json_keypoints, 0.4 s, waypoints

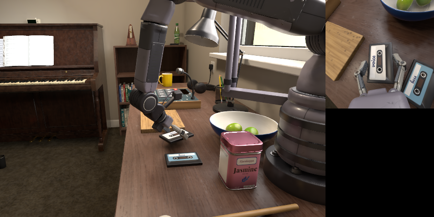R 57 -366 800, -69 5 -72, 8 100 -1, 65. Camera 583 4 1091, -74 -60 -30, -63 78 -1
{"arm": {"points": [139.8, -371.7, 886.8, 53.4, -408.4, 800.7, 60.4, -323.6, 799.7]}}

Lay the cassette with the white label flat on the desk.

{"arm": {"points": [264.3, -303.2, 902.3, 176.6, -322.0, 815.4, 189.3, -254.2, 815.3]}}
